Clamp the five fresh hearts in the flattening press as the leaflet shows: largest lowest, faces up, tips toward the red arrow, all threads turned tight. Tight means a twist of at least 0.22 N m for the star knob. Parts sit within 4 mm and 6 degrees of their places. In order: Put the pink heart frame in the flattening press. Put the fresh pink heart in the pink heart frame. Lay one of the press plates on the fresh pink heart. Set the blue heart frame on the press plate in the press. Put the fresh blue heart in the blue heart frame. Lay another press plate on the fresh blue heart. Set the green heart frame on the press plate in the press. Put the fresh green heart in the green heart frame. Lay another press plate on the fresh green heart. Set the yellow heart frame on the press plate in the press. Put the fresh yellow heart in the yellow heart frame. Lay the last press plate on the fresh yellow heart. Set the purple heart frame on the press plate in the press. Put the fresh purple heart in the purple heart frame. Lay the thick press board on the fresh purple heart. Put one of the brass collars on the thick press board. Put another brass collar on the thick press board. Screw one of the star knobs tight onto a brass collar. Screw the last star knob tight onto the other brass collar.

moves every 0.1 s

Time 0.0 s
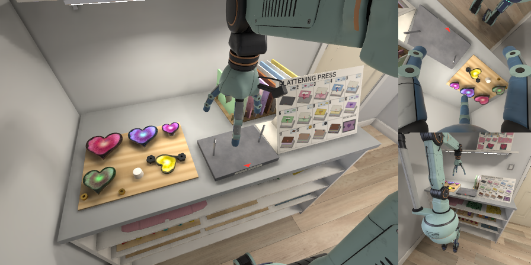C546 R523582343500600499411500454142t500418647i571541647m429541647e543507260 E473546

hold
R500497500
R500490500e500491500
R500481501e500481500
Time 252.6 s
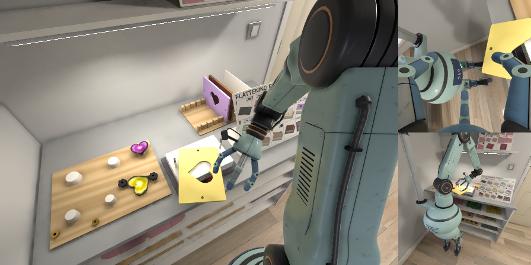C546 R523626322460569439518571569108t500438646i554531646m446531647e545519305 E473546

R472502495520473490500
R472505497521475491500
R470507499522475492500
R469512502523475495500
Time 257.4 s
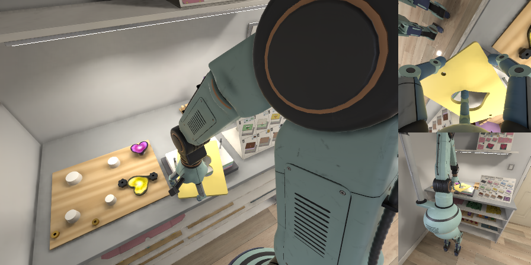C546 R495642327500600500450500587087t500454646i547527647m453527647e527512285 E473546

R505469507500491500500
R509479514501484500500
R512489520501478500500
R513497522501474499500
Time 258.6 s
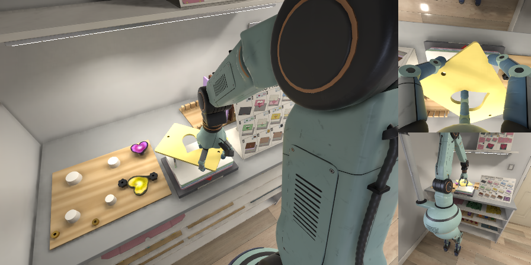C546 R510634350500600499400500496087t500454646i547527647m453527647e532513291 E473546

R513499519502472500500
R512499520502472500500
R513499520501473500500
R514499521501473500500
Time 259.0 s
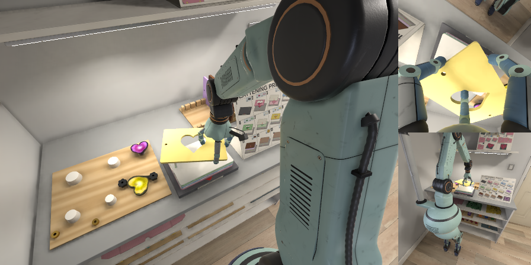C546 R516634359500600499411500454087t500454646i547527647m453527647e533515296 E473546

R514499522501472500500
R512501519501476501500i461481489
R509505513500483501500
R506505508500490500500
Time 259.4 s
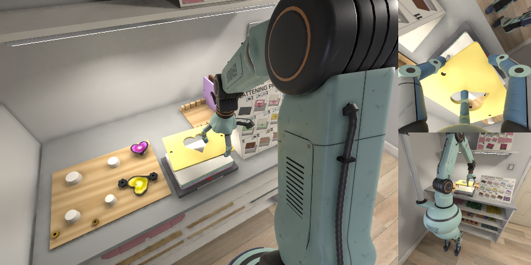C546 R522636368500600499434499425087t500454646i547527647m453527647e534517302 E473546

hold
R500499500501500501500
hold
R500499500
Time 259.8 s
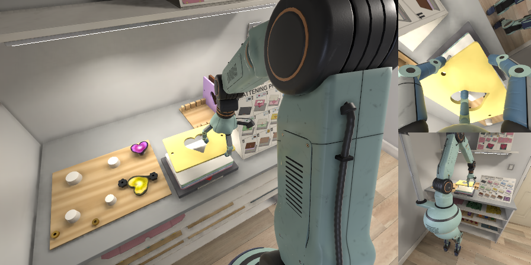C546 R522636368500600500435500424087t500454646i547527647m453527647e534518302 E473546

R501502501500499501500
R502508502500496502500
R503509502499495503500
R502506502499497502500
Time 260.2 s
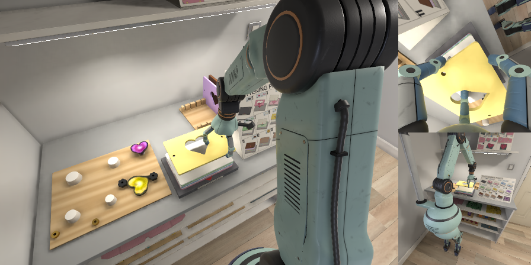C546 R523639369498600499439498421087t500454646i547527647m453527647e534519304 E473546

R501503501
R500502500500499501500
R500503499
R500504500
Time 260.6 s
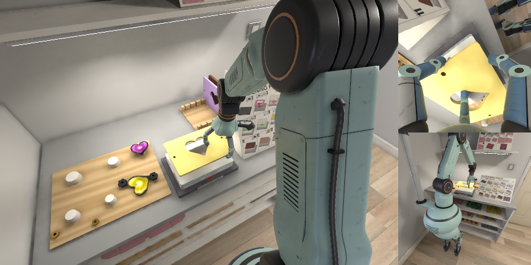C546 R523641369498600499440498420087t500454646i547527647m452527647e534520306 E473546

R500504500
hold
hold
hold
R500510500
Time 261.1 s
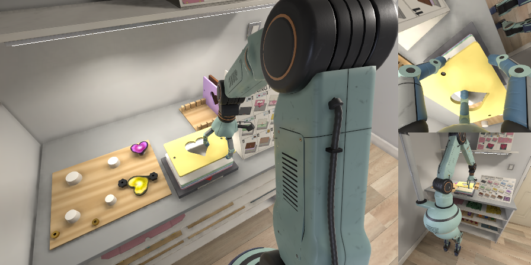C546 R523642369498600499440498420087t500454646i547527647m452527647e534520306 E473546

R500521500i462482490m539479489
R500524500
R500521500499500500500
R500515499
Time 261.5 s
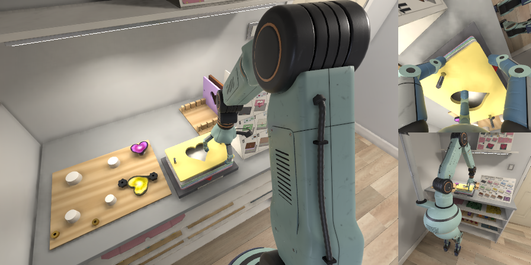C546 R523651369498600498440497420087t500454646i547528647m452527647e533524312 E473546

R500509500
R500504500
hold
hold
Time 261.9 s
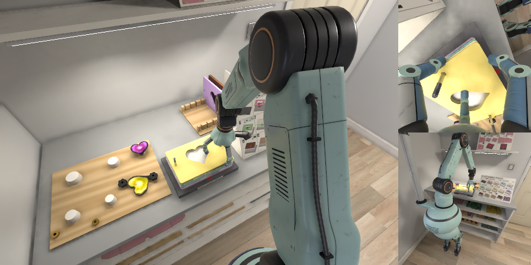C546 R523654369498600498440497420087t500454646i547528647m452528647e532526314 E473546

hold
R500499499500500500500t500514498i480490498m521488498
Rt500499500i500500501m500500501
R500499500t500498500i502501500m498501500
Rt500496500i504502500m497502500
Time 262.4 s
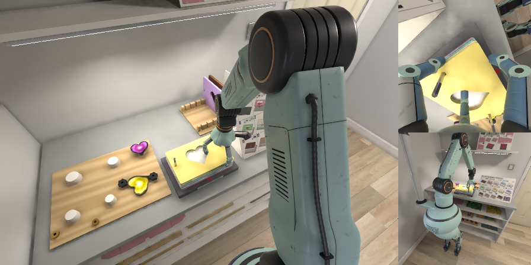C546 R523654369499600498440498420091t500452646i548529647m450528647e532525314 E473546

Rt500490500i505503499m496503499
Rt500489500m496503499
Rt500493500i500499500m499500500
Rt500498500i498498500m503498500
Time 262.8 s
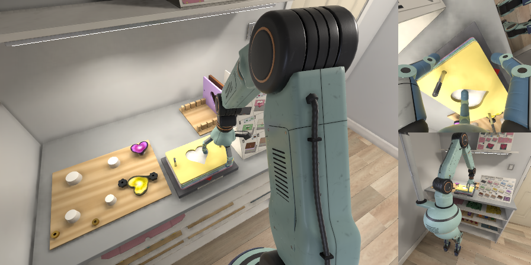C546 R523654369498600498440497420104t500442646i552531646m447531646e532525314 E473546

Rt500501500
R500498500
R500490500
R500478500
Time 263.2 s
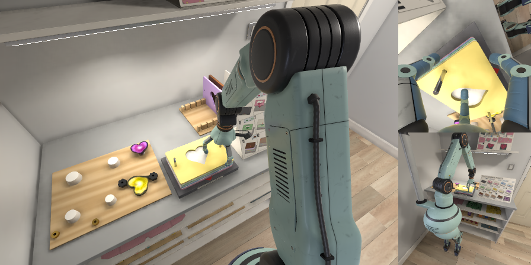C546 R523652369498600498440497420099t500442646i550529646m450529647e533525313 E473546

R498468499
R494462498500502499500
R483463496500506498500
R467469491499512496500
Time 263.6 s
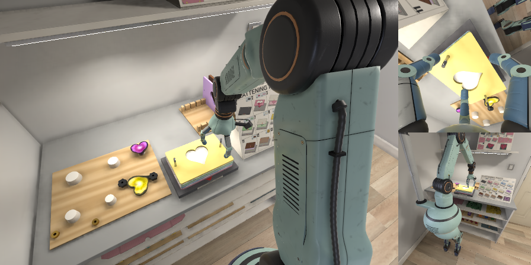C546 R519636368500600499436499423099t500443646i550529647m450529647e533518303 E473546

R455477487499518495500
R448483485500523497500
R447489483501526499500
R448494481502529502500
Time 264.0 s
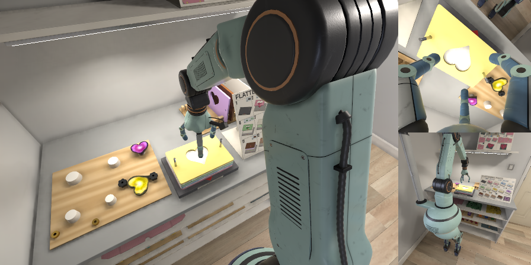C546 R498628362505600499415504448099t500443646i550529647m450529647e526517298 E473546

R450498481503530504500
R451501481503529504500
R450507481502528504500
R448514481502526504500
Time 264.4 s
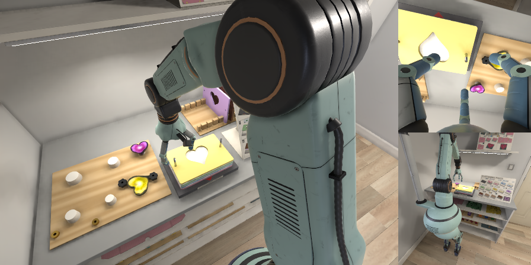C546 R479628354502600502401502484099t500443646i550529647m450529647e519517295 E473546

R448522483501522503500
R450531485500517502500
R453538488499512501500
R457542489498507501500
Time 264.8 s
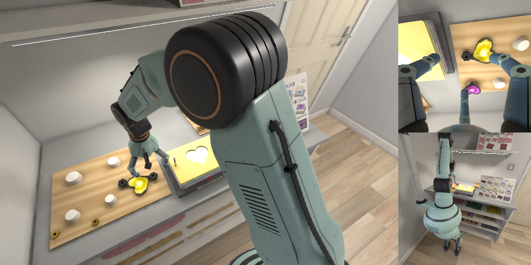C546 R454641347501600503401500516099t500443646i550529647m450529647e505525299 E473546

R464540491497504501500
R472532494498503501500
R483520497499502501500
R493508498
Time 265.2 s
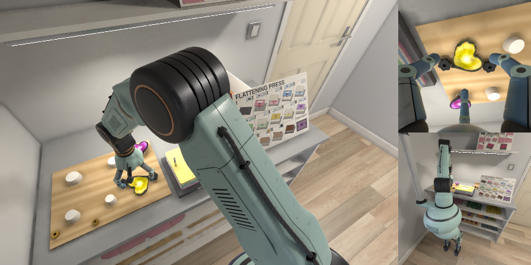C546 R442654343501600500402501521099t500443646i550529647m450529647e494535303 E473546

hold
hold
hold
hold
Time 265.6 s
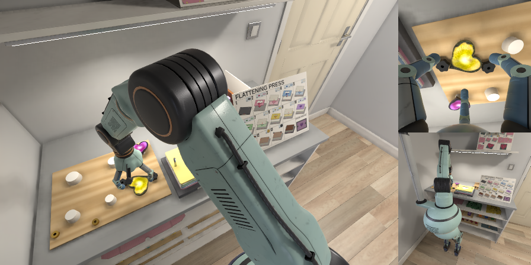C546 R441655343500600500402500522099t500443646i550529647m450529647e493536303 E473546

R501510503500501500500t500504500i495497500m505497500
R502520504t500510500i491495500m509495500
R502521504i495497500m504498500
R501516503i496497500m504498500
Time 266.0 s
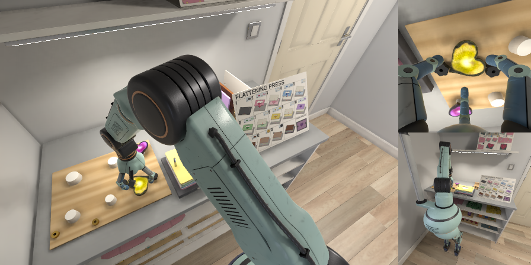C546 R442661345500600500403500522084t500450646i544525647m456525647e492539305 E473546

R500514501t500500501i494496500m506496500
R500512500t500506500i484491498m516491498
R500511500t500504500i496498500m504498500
R500511500t500501500i502502500m498501500
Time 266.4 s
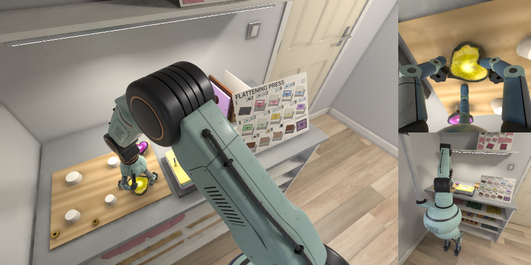C546 R442667345500600500403500522065t500455647i534519646m466520646e490542307 E473546

R500506500m493504501
Ri505503500
Ri503502500
Ri501501500
Rt500505500i496498501m503498500
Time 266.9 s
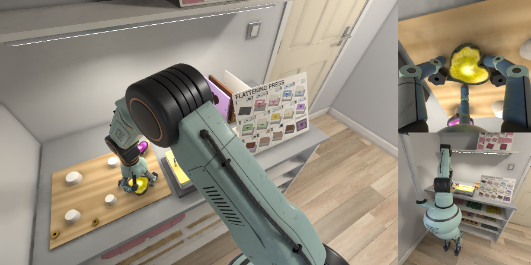C546 R442669345500600500403500522077t500454647i541524646m460523647e489543308 E473546

Rm504498500
Ri496497500
R500501500t500506499i492495499m508496499
Rt500515496i480488494m519489494
